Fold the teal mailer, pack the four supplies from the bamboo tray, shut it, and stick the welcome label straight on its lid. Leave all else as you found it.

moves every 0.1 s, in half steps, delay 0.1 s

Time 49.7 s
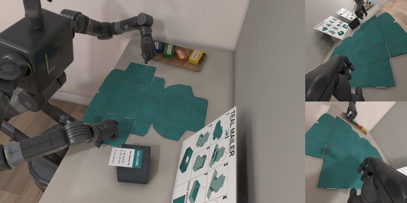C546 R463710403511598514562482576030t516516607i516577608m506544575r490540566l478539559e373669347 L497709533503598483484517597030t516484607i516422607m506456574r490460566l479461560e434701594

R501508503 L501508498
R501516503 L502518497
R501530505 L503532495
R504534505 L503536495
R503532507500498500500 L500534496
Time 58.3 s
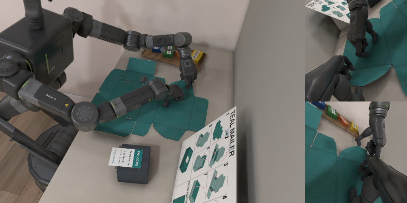C546 R532717465511599512567484573030t516516607i516577608m506544575r490540566l478539559e445677401 L549712490508600498479503598026t518480605i516422607m506456574r490460566l479461560e479689550

R496468500 L501492522t499503501
R496480500t499501500 Lt497504502
R496492500 Lt497504502
hold
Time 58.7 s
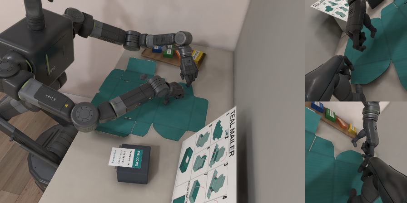C546 R532713465512599513567483573030t516516607i516577608m506544575r490540566l478539559e445676400 L549711493508600496478505597028t517482606i516422607m506456574r490460566l479461560e479689552

Lt499501500
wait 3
R496498500
hold
hold
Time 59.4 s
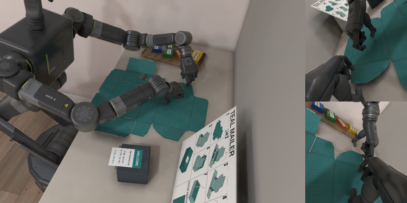C546 R531713465511599513567483573030t516516607i516577608m506544575r490540566l478539559e445676400 L549711493508600496478505597029t516483607i516422607m506456574r490460566l479461560e479689552

hold
R494488499498500499500t500496504i499504504 L495494513496500500500
R487476499497500498500t500491511i499510513 L490490532492500498500
R467466501491500492500t499488515i499511516 L485486563486500496500
R443468506487498487500t499484513i500515512e486482454 L481484586480502495500
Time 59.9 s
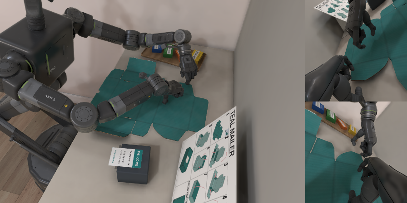C546 R529709465513599510566484573043t516508617i515587620m506544575r490540566l478539559e444674398 L548710499509599492478510597029t516483607i516422607m506456574r490460566l479461560e476691557

R417478506479496480500t499483506i500513505 L478482606474502493500
R399490509474494477500t503484501i501511501 L478480610472502492500
R387498509470494475500t501491499i501509498 L478480610474500493500
R384500510470492475500t500495499i500505499 L479480602475500495500
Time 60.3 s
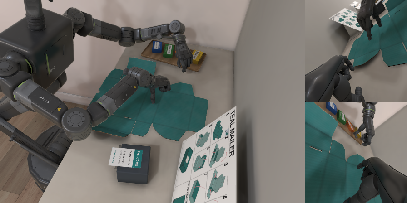C546 R512707467528596495562486577070t517489623i515603625m506544575r490540566l478539559e439672386 L545706520514596474480529594029t516483607i516422607m506456574r490460566l479461560e467694572

R384502510470492475500 L482484580480502498500
R384504510470494475500 L488490558485502498500
R384504510469494474500 L493494531
R387506509469494474500e507502509
